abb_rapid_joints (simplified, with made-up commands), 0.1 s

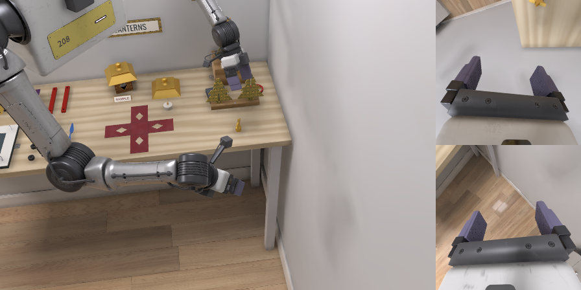R joints 22 1 -26 84 41 -85 110, 504 16 297, 3 58 -81, 99 12 12, 94. L joints -50 58 6 116 41 -33 42, 256 453 249, 46 -13 -88, -22 94 -25, 94. Torso joints 689. Base. Camera 1012 -600 1263, -45 54 -72, 79 61 -4
T_ROB_R: MoveAbsJ [22.0,0.6,-25.8,84.2,41.0,-85.2,109.7], v10, fine, tool0;
T_ROB_R: g_MoveTo 94.0;
T_ROB_L: MoveAbsJ [-49.6,58.2,6.1,115.8,40.7,-33.0,41.6], v10, fine, tool0;
T_ROB_L: g_MoveTo 94.0;
Set_torso [688.5];
Set_base [0.0,0.0,0.0];

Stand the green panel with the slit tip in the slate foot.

T_ROB_L: MoveAbsJ [-50.1,59.5,5.4,115.9,39.4,-31.9,39.2], v60, fine, tool0;
